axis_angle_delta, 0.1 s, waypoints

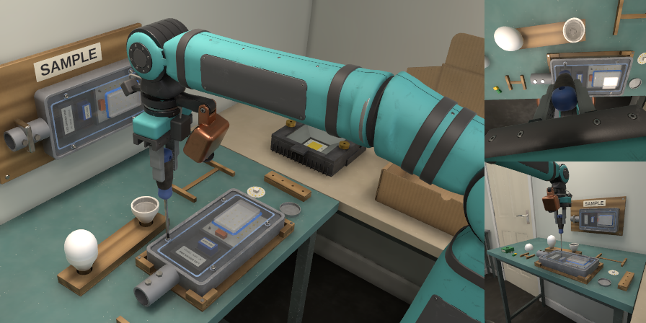R 471 181 213, 0 0 -100, 55 -84 0, 31. Camera -264 468 751, 71 -43 -55, -49 -87 5

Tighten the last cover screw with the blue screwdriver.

position: 0.0 0.0 0.2; rotation: 0.00 0.00 1.00 17.7; gripper: 2.2
